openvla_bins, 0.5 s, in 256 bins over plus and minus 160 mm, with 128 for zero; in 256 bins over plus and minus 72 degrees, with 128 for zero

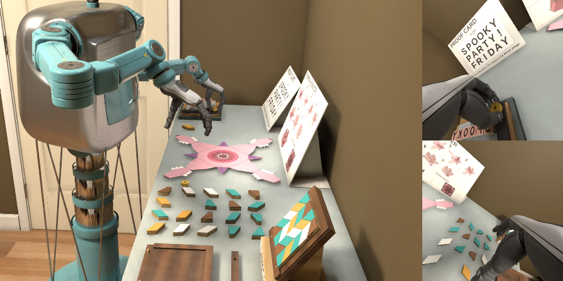R -65 -37 1337, -3 92 38, 96 13 -24, 96, tips 15 -12 123, 21 106 124, 4 106 125. L 16 -148 2151, -3 92 39, -95 10 -30, 18, tips 15 -31 124, 24 -63 125, 6 -64 125. Base. Camera 733, 3 -92 -38

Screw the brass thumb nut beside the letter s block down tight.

128 128 128 128 128 128 255 128 128 128 128 128 128 128 128 128 127 128 128 126 188 152 48 128 134 129 129 124 129 128 124 129 128 128 128
